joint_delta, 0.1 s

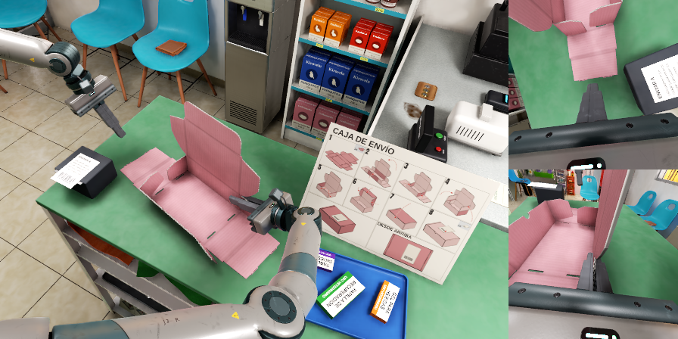R joints 63 31 -88 55 -29 59 -103, 700 -91 39, -3 91 -42, 100 2 -1, 3. L joints 84 63 -101 109 -92 53 -46, 597 303 108, 21 -34 -92, -98 -3 -21, 0. Torso joints 839. Base. Camera 236 -524 888, 52 41 -75, 67 -74 6

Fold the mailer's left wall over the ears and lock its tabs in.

R500500500500499500498497 L500500500501500500501500
